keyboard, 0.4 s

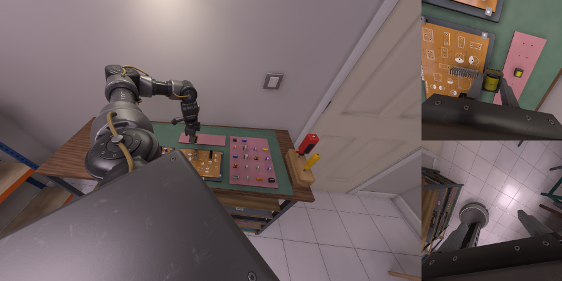R 585 304 -203, 0 100 0, 59 0 -81, 110. L -100 589 573, 0 100 1, 10 -1 99, 35. Base. Head 54 47. Camera 689, 0 73 69, 100 0 0

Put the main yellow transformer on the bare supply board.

L> d44 f10 s60 x35
